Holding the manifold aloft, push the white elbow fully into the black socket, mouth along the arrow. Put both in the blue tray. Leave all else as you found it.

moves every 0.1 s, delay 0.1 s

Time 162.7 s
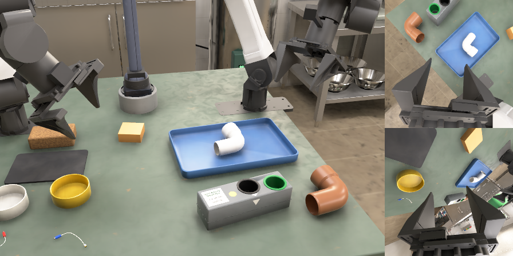C531 R451590402559580511542458581075 L552582426468584457424505565075

hold
R506498498499498499500 L500501499499504498500
R514495494497494496500 L499501497498511495497
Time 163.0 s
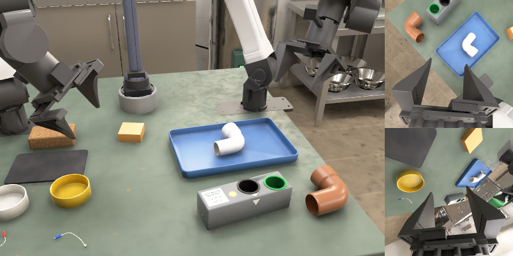C531 R451590402559580511542458581075 L552582426468584457424505565075

R524493486495490494500 L495503495497520492500
R535490476493486492500 L490506494496529489497
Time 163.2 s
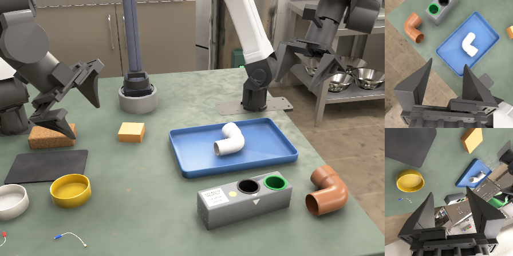C531 R452589401559580512540458582075 L551583425466584458428506569072

R545490468490483490500 L487507495495536487500
R551491464489481489500 L485509496494540486500
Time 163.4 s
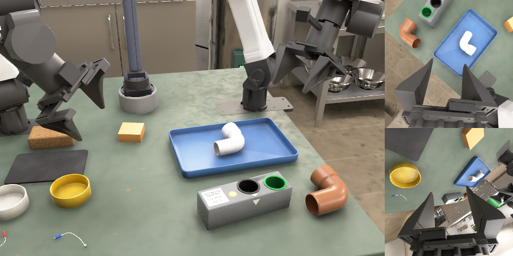C531 R457588397561578513534460585075 L548584424463585462440510579069

R553494464488480489500 L485510498493542486500
R554496465488479489500 L485512499492543487496
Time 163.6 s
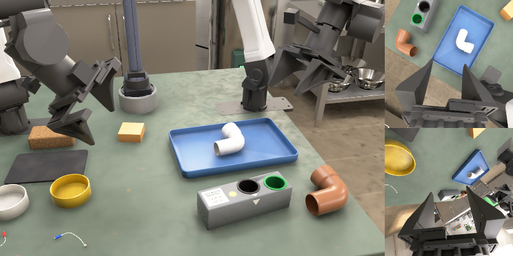C531 R462587393562577514527462588075 L546585424461585466452513587069

R554499467488479489500 L485513500491543487500
R554501469488479489500 L486513501491543488500
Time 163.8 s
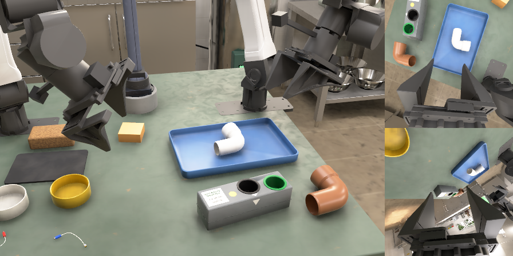C531 R469587388564575516518466592075 L543586424458586471471517594065

R554505471489479489500 L487513501490544488500
R555509474489479489500 L488513500490544489495
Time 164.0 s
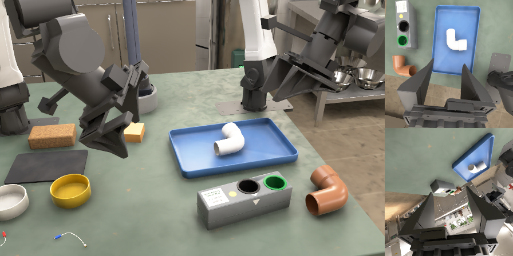C531 R476587383565574517509470595075 L539588425456587477491521597065

R555514476489479488500 L490514500489544490500
R554517478489479488500 L490515500489544491500
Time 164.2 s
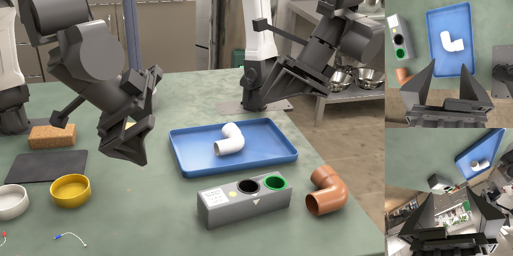C531 R483588379567572519499474597075 L536590425455587483511525596060

R553520481489479488500 L491515500489544492500
R553520483489479489500 L490515500488544492496
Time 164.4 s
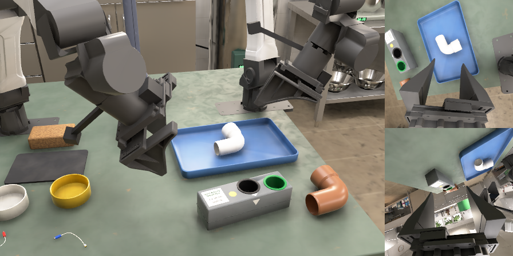C531 R490591375568570522490479597075 L534592425454588489531528591060

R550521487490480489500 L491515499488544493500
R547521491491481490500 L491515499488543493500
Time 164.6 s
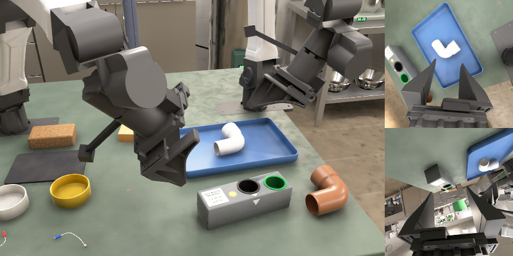C531 R497594372569568525481484597075 L531594426454589495549531582056

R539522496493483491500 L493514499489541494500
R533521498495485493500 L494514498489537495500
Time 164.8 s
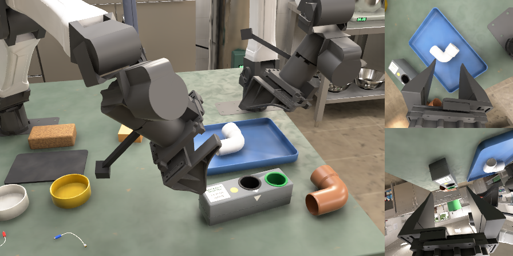C531 R504597370570566527473490596075 L529596427455589500565533569056

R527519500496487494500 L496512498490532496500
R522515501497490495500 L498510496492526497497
